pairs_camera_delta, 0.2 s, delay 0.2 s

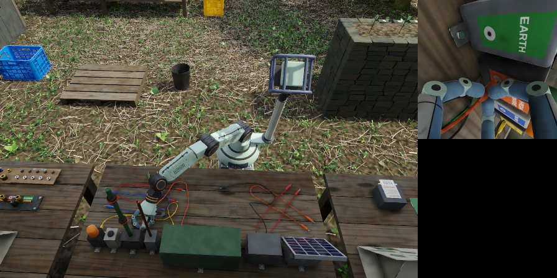R -342 452 1375, -35 94 1, -65 -23 -73, 8, tips 0 -13 132, 9 5 130, -11 8 132. Base. Camera 1359, 0 -67 -74

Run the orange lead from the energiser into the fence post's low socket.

position x=+0 y=+0 z=+0 rotation rx=-1.1 ry=-0.2 rz=-0.1 grip=+3 thumb thumb_x=+0 thumb_y=-3 thumb_z=+0 index index_x=+2 index_y=+2 index_z=+1 middle middle_x=-2 middle_y=+1 middle_z=+0 | base forward=+0 left=+0 turn_left=+0.0
